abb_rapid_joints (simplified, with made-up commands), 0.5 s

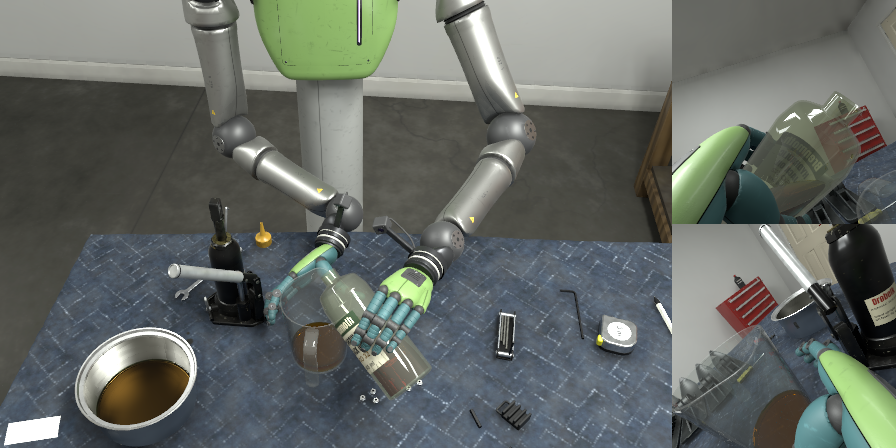R joints 8 0 -47 84 -69 -70 164, 547 -18 62, 91 26 -32, 28 -96 1, 96, tips 16 -37 106, 21 129 107, 4 130 108, -13 130 105, -31 124 84. L joints 30 25 -41 82 -2 -1 52, 685 63 171, 62 -53 -58, -60 16 -78, 66, tips 18 -8 124, 20 -91 127, 4 -88 125, -13 -91 122, -28 -90 109. Camera 1311 42 1006, -73 -2 -69, -1 100 -2
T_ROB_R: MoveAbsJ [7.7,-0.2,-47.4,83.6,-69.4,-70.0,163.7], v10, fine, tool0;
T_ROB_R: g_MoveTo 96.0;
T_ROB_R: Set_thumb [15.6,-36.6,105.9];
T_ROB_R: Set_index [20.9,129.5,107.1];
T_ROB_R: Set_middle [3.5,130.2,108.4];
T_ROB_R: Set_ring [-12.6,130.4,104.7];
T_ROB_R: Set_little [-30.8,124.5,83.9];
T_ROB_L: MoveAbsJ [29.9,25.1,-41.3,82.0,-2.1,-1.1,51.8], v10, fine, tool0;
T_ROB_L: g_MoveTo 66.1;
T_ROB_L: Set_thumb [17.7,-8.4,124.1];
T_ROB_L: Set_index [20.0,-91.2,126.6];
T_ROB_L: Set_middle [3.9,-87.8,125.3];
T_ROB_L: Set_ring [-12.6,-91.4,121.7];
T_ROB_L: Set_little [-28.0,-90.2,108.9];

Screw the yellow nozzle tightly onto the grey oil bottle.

T_ROB_R: MoveAbsJ [-0.8,3.5,-52.4,103.2,-70.1,-75.7,152.7], v200, fine, tool0;
T_ROB_R: Set_thumb [15.4,-33.4,109.1];
T_ROB_R: Set_index [20.9,126.5,110.1];
T_ROB_R: Set_middle [3.6,127.2,111.4];
T_ROB_R: Set_ring [-12.6,127.4,106.7];
T_ROB_R: Set_little [-30.0,123.0,86.3];
T_ROB_L: MoveAbsJ [19.4,20.9,-27.6,89.5,0.6,-8.8,56.1], v150, fine, tool0;
T_ROB_L: g_MoveTo 51.4;
T_ROB_L: Set_thumb [17.3,-46.4,116.0];
T_ROB_L: Set_index [20.2,-80.8,127.9];
T_ROB_L: Set_middle [4.0,-73.8,123.3];
T_ROB_L: Set_ring [-11.9,-86.9,122.1];
T_ROB_L: Set_little [-27.8,-88.6,109.7];
